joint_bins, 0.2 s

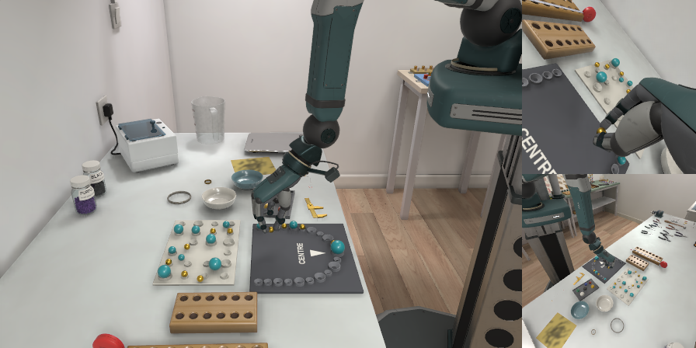R joints -37 59 118 -34 0, 436 307 58, 0 1 -100, 80 60 1, 2, tips 15 34 125, 16 58 126, 7 44 68. Torso joints 769. Camera 172 1036 570, 33 -83 -44, -93 -36 -1

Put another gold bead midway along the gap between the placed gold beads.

129 126 154 103 127 0 128 128 128 128 128 128 128 128 128 128
